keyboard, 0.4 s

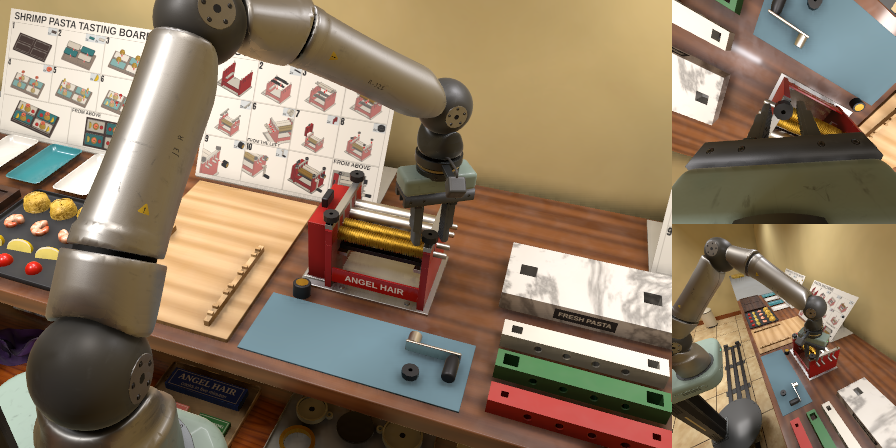R 159 618 828, 1 100 0, -97 1 -23, 36. Base. Camera 777, 1 59 81, 100 -2 0

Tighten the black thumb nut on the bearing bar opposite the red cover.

> q51
